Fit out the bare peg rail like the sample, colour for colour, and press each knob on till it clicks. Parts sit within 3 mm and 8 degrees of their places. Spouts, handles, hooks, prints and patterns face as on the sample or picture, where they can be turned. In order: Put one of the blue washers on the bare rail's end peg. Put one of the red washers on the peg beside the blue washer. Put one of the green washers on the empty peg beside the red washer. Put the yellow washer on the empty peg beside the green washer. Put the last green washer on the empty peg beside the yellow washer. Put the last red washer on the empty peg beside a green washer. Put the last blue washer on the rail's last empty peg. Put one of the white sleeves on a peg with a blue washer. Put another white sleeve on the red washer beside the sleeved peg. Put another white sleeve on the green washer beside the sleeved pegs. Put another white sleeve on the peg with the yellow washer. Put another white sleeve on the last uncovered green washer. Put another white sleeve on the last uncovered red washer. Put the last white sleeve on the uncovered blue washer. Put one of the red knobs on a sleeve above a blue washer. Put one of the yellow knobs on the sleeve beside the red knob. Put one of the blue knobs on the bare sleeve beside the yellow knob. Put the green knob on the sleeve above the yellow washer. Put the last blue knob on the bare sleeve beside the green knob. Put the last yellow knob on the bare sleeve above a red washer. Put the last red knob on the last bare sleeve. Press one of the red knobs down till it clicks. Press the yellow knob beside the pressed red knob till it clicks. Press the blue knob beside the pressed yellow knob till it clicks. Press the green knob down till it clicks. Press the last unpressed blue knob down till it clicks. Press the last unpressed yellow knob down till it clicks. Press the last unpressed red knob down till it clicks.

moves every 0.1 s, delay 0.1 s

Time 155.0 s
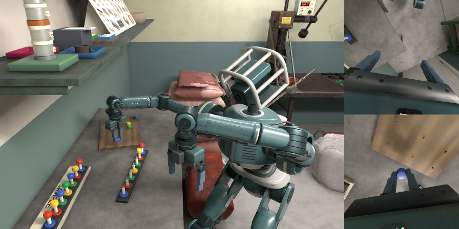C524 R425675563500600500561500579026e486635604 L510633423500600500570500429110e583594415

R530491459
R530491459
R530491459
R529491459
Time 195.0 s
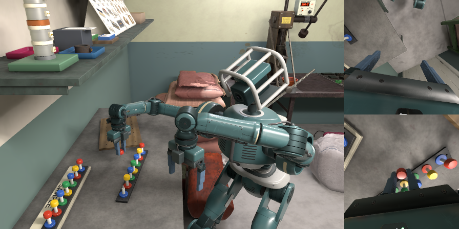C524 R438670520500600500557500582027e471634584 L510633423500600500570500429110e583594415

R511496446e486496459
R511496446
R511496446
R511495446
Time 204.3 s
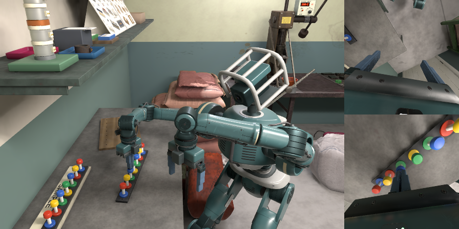C524 R453671496500600500556500583002e465635567 L510634423500600500570500429110e583594415

R504499531
R504505526
R503508515
R501511506
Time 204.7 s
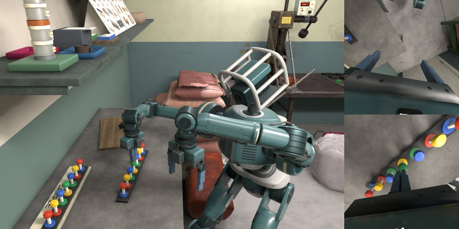C524 R455670507500600500557500582002e469635578 L510633423500600500570500429110e583594415

R500514501
R499515500
R499517500
R499521500
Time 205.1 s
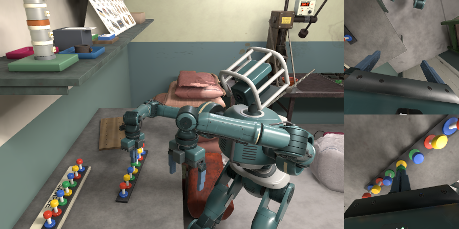C524 R455673509499600499557502582002e469636580 L511633423500600500570500429110e583594415

R499522500
hold
hold
R499517500
R499511500
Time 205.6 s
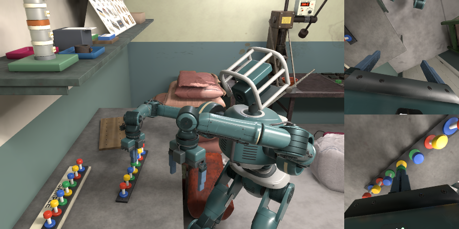C524 R455673509498600499557502582002e470636581 L511633423500600500570500429110e583594415

R500500501
R500490504
R502487515
R504491527
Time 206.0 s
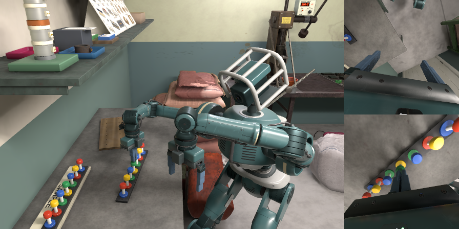C524 R455671509500600500556500583002e469636580 L510634423500600500570500429110e583594415

R504499531
R504503527
R503508515
R501511506
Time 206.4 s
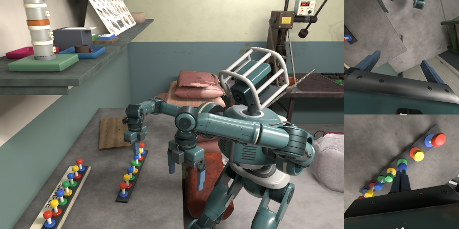C524 R457670522500600500557500582002e475635591 L510633423500600500570500429110e583594415

R499514501
R500514500
R500517500
R500520500
